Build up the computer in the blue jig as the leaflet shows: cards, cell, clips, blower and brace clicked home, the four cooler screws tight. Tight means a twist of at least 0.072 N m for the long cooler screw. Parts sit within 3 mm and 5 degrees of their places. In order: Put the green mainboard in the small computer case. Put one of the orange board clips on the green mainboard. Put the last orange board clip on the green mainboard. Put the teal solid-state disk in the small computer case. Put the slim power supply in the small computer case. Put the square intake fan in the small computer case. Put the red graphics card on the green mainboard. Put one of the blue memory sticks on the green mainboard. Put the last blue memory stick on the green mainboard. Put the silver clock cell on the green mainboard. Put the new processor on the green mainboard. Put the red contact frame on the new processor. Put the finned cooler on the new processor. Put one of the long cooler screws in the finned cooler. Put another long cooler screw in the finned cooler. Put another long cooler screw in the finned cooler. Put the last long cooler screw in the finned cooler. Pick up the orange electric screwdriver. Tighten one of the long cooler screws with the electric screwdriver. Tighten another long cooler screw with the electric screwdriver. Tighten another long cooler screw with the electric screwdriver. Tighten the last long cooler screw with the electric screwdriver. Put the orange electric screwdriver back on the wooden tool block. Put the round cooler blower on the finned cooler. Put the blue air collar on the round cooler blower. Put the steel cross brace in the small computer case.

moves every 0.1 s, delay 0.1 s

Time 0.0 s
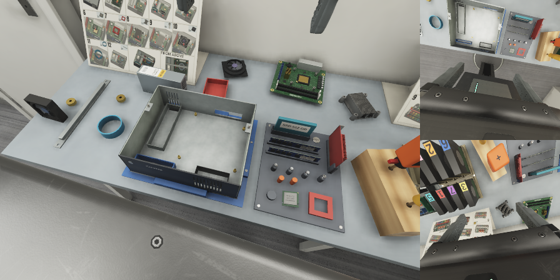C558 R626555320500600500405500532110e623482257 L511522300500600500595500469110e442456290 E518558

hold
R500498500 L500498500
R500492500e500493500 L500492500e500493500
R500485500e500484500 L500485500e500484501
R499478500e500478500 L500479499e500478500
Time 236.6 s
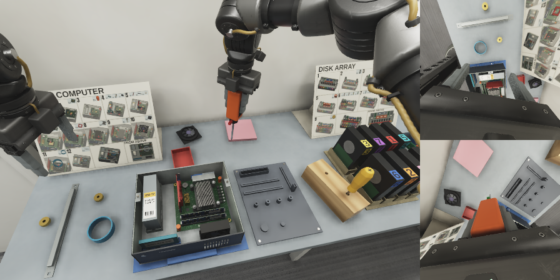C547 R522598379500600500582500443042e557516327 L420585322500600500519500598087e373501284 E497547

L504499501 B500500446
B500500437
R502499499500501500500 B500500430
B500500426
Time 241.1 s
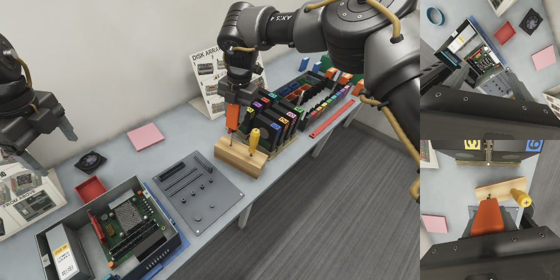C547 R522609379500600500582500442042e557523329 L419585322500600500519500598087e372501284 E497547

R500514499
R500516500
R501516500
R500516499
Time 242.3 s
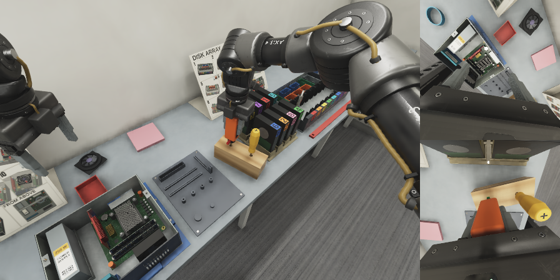C547 R522623379500600500582500443042e557532331 L419585322500600500519500598087e373501284 E497547

hold
R501500499500500500500
R500500499
L500500500
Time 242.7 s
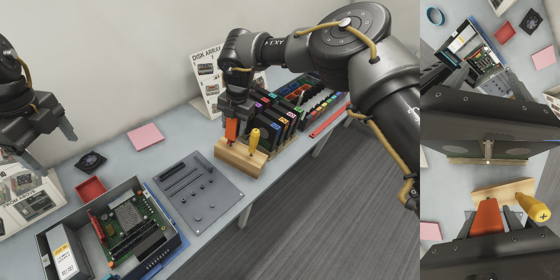C547 R522623379500600500582500443056e557532331 L419585322500600500519500598087e372501284 E497547

R500497500 L499502502500499500500
R500491500 L496505505500498500487
R500478500 L491512513500495500500
R500466500 L486520520500491500500
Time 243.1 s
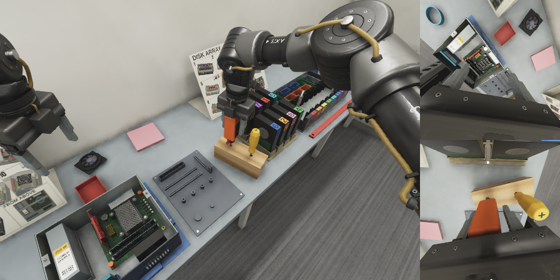C547 R522621379500600500582500443056e557531331 L419586323500600500517500598083e372502285 E497547

R500459500 L481527527500488500500
R501458499 L478532533500487500500
R507464492500499500500 L476534535500486500500
R516472484500498500500 L476534535501486500500
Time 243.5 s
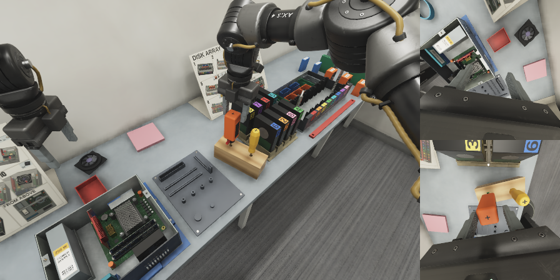C547 R523605379500600500582500443056e557521328 L411597334500600499502501600074e372510290 E497547

R527479475500497500500e540473491 L478534535501486501500
R535484468499496500500 L478533535501486501500
R539487464499495500500 L478533536501486500500
R540489462499494500500 L477535535501485500500e510532521
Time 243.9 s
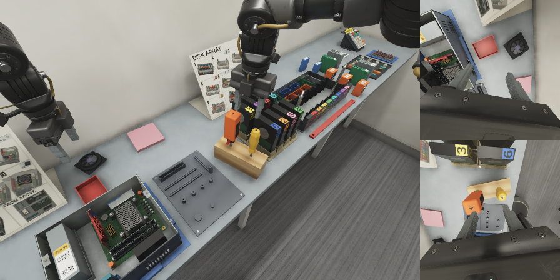C547 R534595368500600500585500447056e579508323 L400613351500600499478501598074e375523301 E497547

R539490462500495500500 L478536534501486500500
R539491462500495500500 L477538533501486501500e516536522
R539491462499495500500 L480538531501488501500e518539521
R540492462499495500500 L484540527501489500500
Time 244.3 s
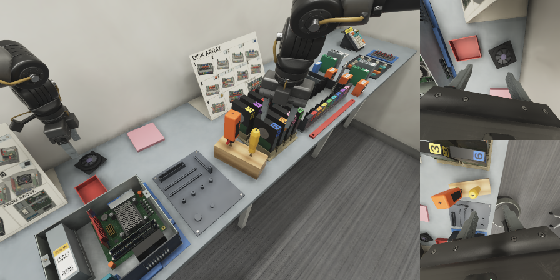C547 R551590351500600501589501454056e601503313 L391629365500600499459500591074e382538310 E497547

R540492462499495500500 L489539519501492500500
R540491462499495499500e541494470 L493535512501496500500
R535491466499495499500e535494470 L497524505
R529492471499496500500 L499513501
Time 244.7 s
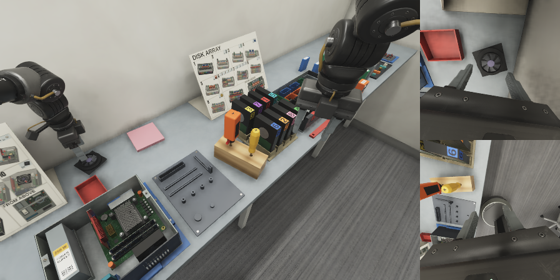C547 R565587337500600501591500459056e615502304 L386643371500600500450501587074e388548314 E497547

R519495481499498500500
R510497490 L501501500
R504500497499499499500
hold
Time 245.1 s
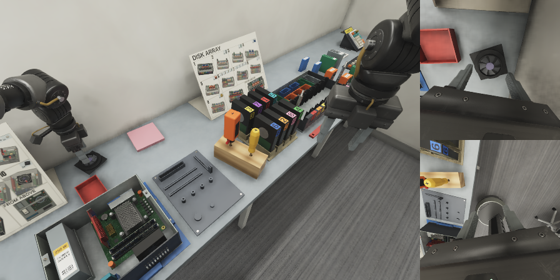C547 R574585329500600500593500463056e624501296 L386646372500600500450500587074e389551315 E497547

R500500500500500500500
hold
L500499500
R500500500
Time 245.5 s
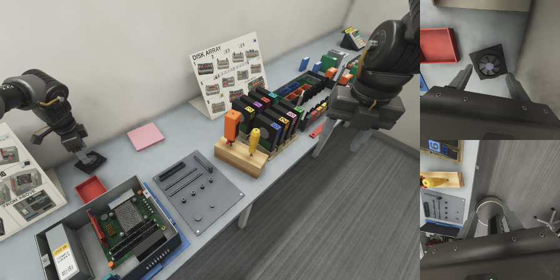C547 R575585328500600500593500464056e625501295 L386646372500600500450500587074e389551315 E497547

hold
hold
hold
L501504499
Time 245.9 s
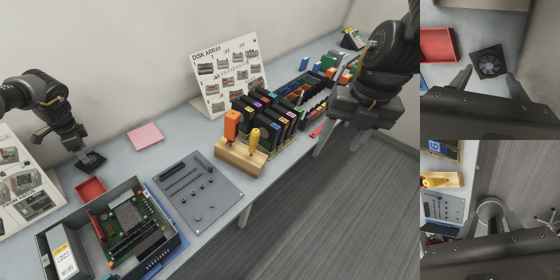C547 R574585329500600500593500463056e625501295 L386646372500600500450500587074e389551315 E497547

L501508499
L500515500499499501500
L500519500
L501517500500500500500
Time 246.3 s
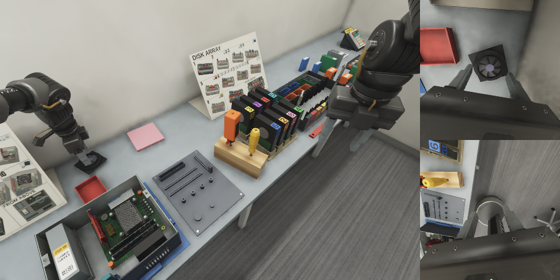C547 R574585329500600500593500463056e625501296 L386651372500600500450500586074e391555316 E497547

L500511500
L500505500
hold
hold
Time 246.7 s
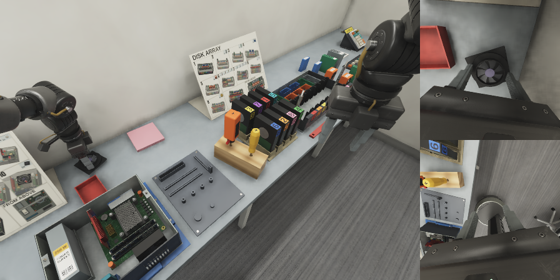C547 R574585329500600500593500463056e625501296 L386655372500600500450500586074e392557316 E497547

L500500500500500500460
L500500500500500500460
L500500500500500500460
L500500499500500500490
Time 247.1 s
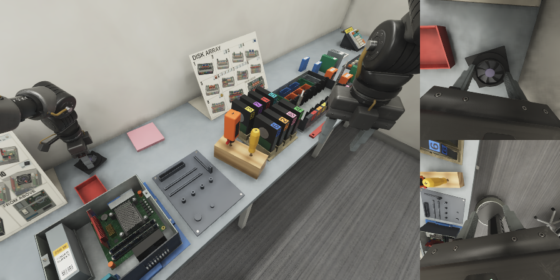C547 R574585329500600500593500463056e625501295 L386655372500600500450500586063e392557316 E497547

L500500499500500500490
L500500500500500500490
hold
hold
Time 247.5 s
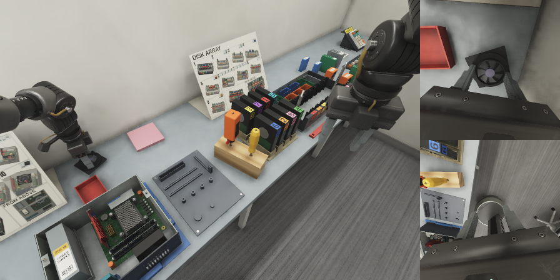C547 R574585329500600500593500463056e625501296 L386655372500600500450500586063e392557316 E497547

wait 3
L500496500
L501492500
L505485500500498500500
L513479499500496500500
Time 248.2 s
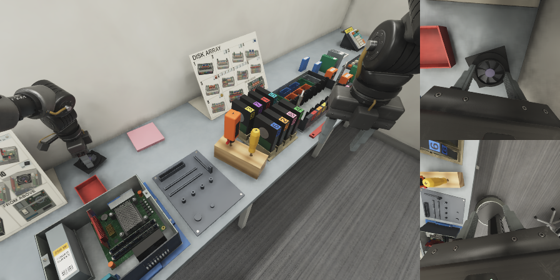C547 R574585329500600500593500463056e625501295 L387653372500600500450500586063e391556316 E497547

L527476499500492500500
L540478498500489500500
L549480498500487500500
L552482498499485500500
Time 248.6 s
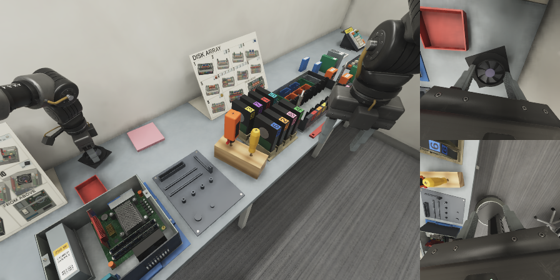C547 R574585329500600500593500463056e625501296 L397644372500600500441500580063e390549316 E497547

L553483499499485500500
L554484499500485500500
L554485498500485500500e522489510
L555485498500484499500e529486511
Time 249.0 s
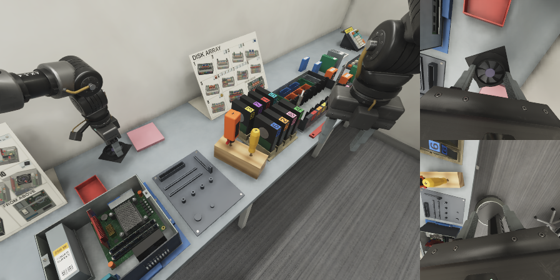C547 R574585329500600500593500463056e625501295 L420637371499600500425500566063e397546319 E497547

L554485498500484500500e532485511
L554485498500485500500e533487510
R500500500 L553485498500485500500e534492509
L554484499500484499500e538489508
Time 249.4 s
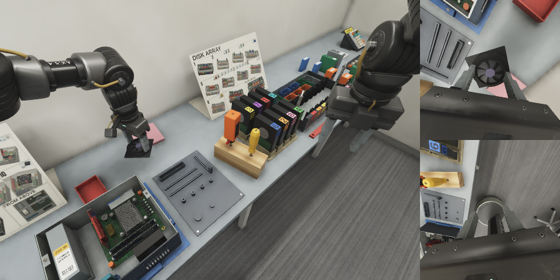C547 R574585329500600500593500463056e625501296 L443631370499600500412499547063e410541323 E497547

L554485498500484499500e542488507
L553486498500485500500e542485504
L547487498500487500500e539488502
L539488499500489500500e534494501
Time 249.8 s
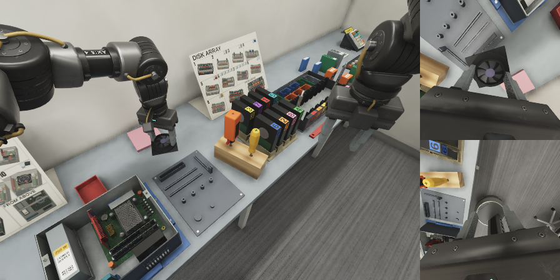C547 R574585329500600500593500463056e625501296 L466625369500600500403500525063e427536326 E497547

L525492499500493500500
L513497499500496500500
L505499500
hold
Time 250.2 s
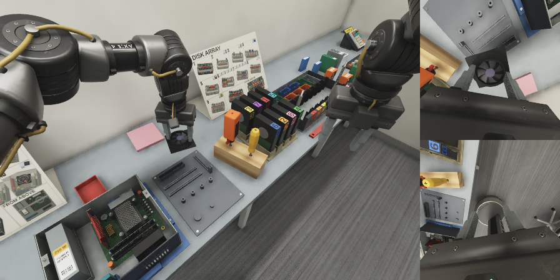C547 R574585329500600500593500463056e624501296 L477621369500600500401500514063e437534326 E497547

hold
hold
B496500504
B485500517
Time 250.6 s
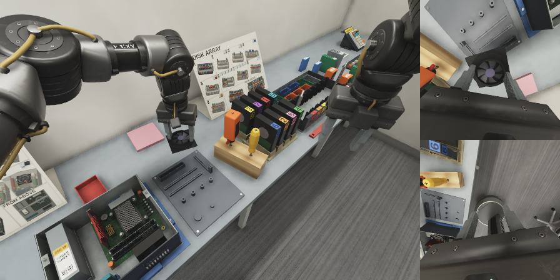C547 R574585329500600500593500463056e624501295 L478621369500600500401500514063e438534326 E497547

B470499535
L497497495 B456498551
R496496494 L495496494 B447497561
L496496494 B444497564
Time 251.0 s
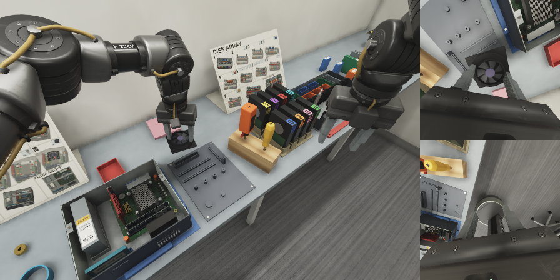C547 R574585329500600500593500463056e624501295 L478622368500600500401500514063e437534325 E497547

R499499498 B445497562
B452498553
B464499539
R503502503 L503501503 B480499523
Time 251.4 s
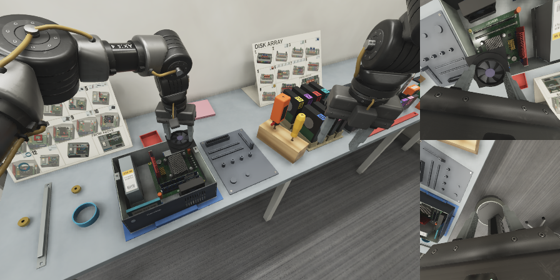C547 R574584329500600500593500463056e624501297 L477621369500600500401500514063e437534327 E497547

R502501502 L502501503
L502502504
hold
hold
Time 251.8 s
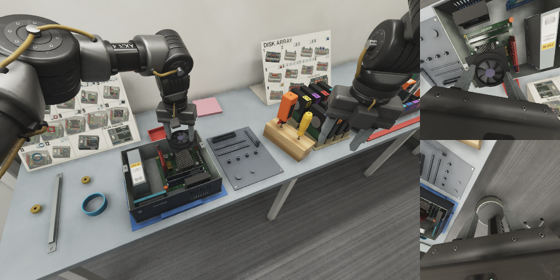C547 R574585328500600500593500463056e624501295 L478622368500600500401500514063e438534325 E497547

hold
hold
hold
hold
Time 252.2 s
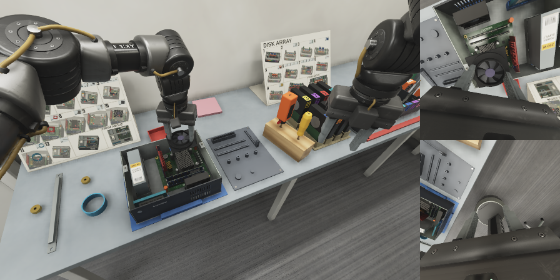C547 R574584329500600500593500463056e625501296 L478621369500600500401500514063e438534327 E497547

R501501501
hold
hold
R499499499 L500502499
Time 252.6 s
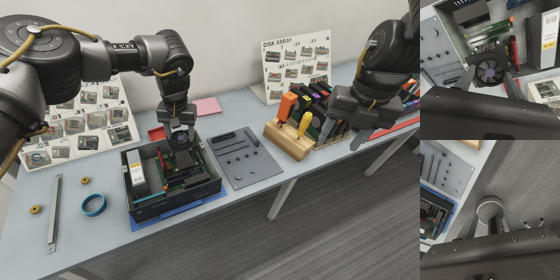C547 R574585329500600500593500463056e624501296 L478621369500600500401500514063e438534326 E497547

L500507499
L500517499
L500526498
L500532498
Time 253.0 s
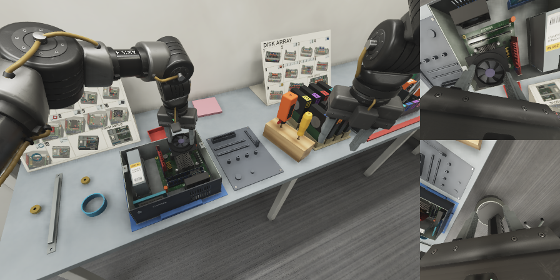C547 R574585329500600500593500463056e624501296 L478628368500600500401500514063e438538327 E497547

L499532498
L499523499
L500512500
L501504500
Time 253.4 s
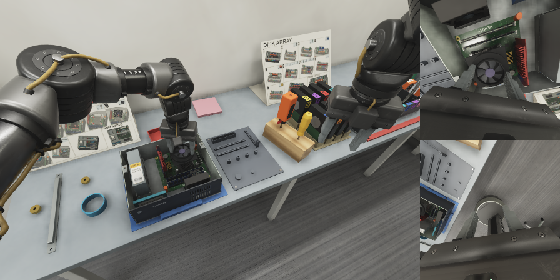C547 R574584329500600500593500463056e625501295 L478638368500600500401500514063e438545327 E497547

hold
L500500499
hold
hold
hold
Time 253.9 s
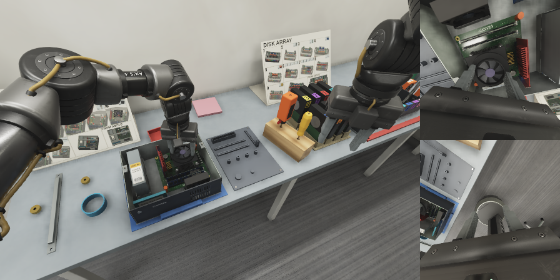C547 R574584329500600500593500463056e624501296 L478639368500600500401500514063e438546327 E497547

L500503501
L499506501
L499509500
L499510500
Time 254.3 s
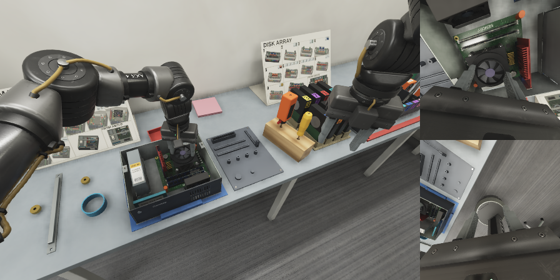C547 R574585329500600500593500463056e624501296 L478641368500600500401500514063e439547327 E497547

L500509500
L500506500
hold
hold
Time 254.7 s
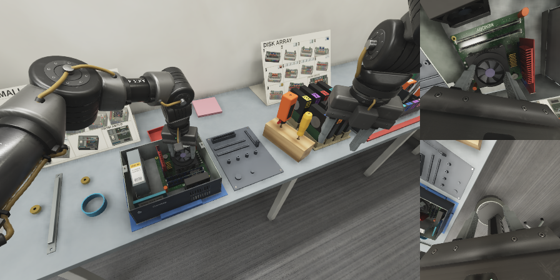C547 R574585329500600500593500463056e624501296 L478644368500600500401500514063e439549327 E497547

L499504500
L500506500
L500509500
L500512500
L500514500
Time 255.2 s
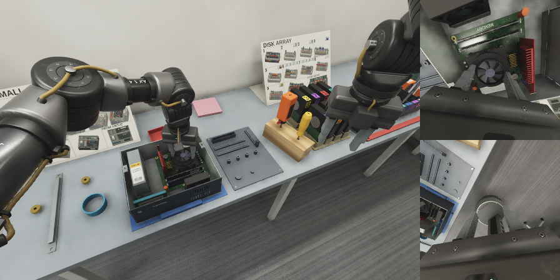C547 R574584329500600500593500463056e624501296 L478644369500600500401500514063e440550328 E497547

L499515500
L499516500
hold
hold
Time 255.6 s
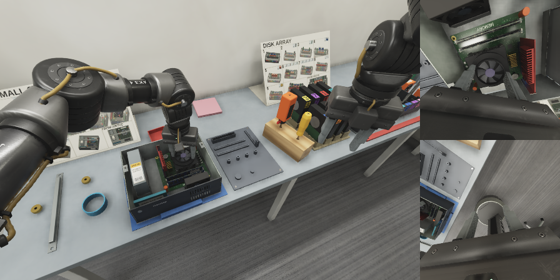C547 R574584329500600501593500463056e624502297 L478644369500600501401500514063e440550329 E497547

L499514500
L499511500
L499506500
L499502500
L499499500
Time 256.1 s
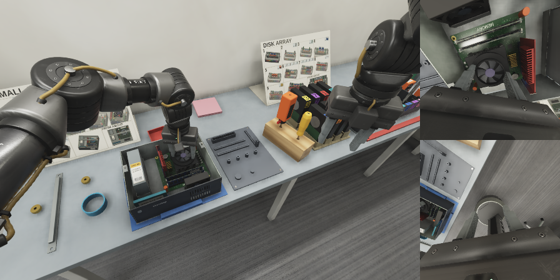C547 R574584329500600500593500463056e624501296 L478644369500600501401500514063e439550328 E497547

L499497500500501500500
hold
hold
L500497500500501500510
